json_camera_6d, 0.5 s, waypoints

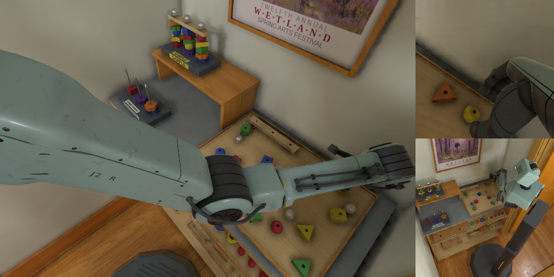R 432 125 680, -1 64 77, 75 -51 43, 53, tips 20 20 148, 31 92 150, 8 92 150, -13 48 79. Base. Camera 678, 0 -64 -76
{"arm": {"position": [0.432, 0.125, 0.680], "rotation": [-0.662, -0.579, 0.476, 0.749, -0.505, 0.428], "gripper": 0.053, "thumb": [0.020, 0.020, 0.148], "index": [0.031, 0.092, 0.150], "middle": [0.008, 0.092, 0.150], "ring": [-0.013, 0.048, 0.079]}, "base": [0.000, 0.000, 0.000]}

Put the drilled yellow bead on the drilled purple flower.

{"arm": {"position": [0.433, 0.126, 0.683], "rotation": [-0.662, -0.574, 0.483, 0.750, -0.509, 0.423], "gripper": 0.053, "thumb": [0.019, 0.020, 0.148], "index": [0.031, 0.091, 0.150], "middle": [0.008, 0.092, 0.150], "ring": [-0.013, 0.049, 0.079]}, "base": [0.000, 0.000, 0.000]}
